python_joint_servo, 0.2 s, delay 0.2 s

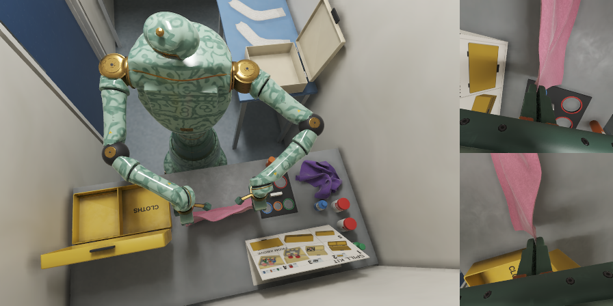R joints 81 2 -85 66 -143 98 113, 546 29 169, 18 4 -98, 97 18 18, 3. L joints 90 57 -100 103 99 -85 -5, 492 310 166, 17 3 -98, -97 -18 -18, 3. Torso joints 383. Base. Camera 704 123 1304, -37 6 -93, 0 100 7
right.servo_j([1.411, 0.035, -1.481, 1.151, -2.499, 1.718, 1.977])
right.gripper.move(0.003)
left.servo_j([1.573, 0.995, -1.752, 1.802, 1.734, -1.479, -0.096])
left.gripper.move(0.003)
torso.move(0.383)
base.move(0.000, 0.000, 0.000)

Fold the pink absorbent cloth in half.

right.servo_j([1.477, 0.004, -1.491, 1.076, -2.486, 1.630, 1.987])
right.gripper.move(0.006)
left.servo_j([1.630, 0.975, -1.744, 1.750, 1.680, -1.451, -0.123])
left.gripper.move(0.006)
